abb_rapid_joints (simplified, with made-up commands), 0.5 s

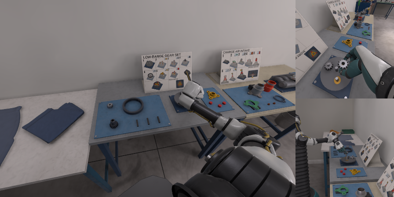R joints -6 58 100 9 -81 132, 414 -625 110, 53 -17 -83, -31 -95 0, 19, tips 15 22 124, 15 68 125, 7 45 63, -10 43 56, -22 41 51. Torso joints 401. Base. Head -33 43. Camera 65 -52 640, 61 -39 -69, -54 -84 0
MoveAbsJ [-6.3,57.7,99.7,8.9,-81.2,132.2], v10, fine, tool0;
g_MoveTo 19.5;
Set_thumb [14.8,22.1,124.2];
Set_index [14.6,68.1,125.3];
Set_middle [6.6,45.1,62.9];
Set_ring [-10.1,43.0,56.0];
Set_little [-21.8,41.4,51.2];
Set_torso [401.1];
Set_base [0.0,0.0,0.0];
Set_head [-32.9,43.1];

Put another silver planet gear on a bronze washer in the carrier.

MoveAbsJ [-2.5,54.6,92.7,6.3,-80.1,130.7], v80, fine, tool0;
g_MoveTo 4.5;
Set_thumb [17.1,45.3,118.3];
Set_index [18.2,45.3,118.2];
Set_middle [6.6,44.3,62.6];
Set_ring [-10.2,43.3,55.8];
Set_little [-21.1,40.5,51.8];
Set_base [0.0,-0.1,0.0];
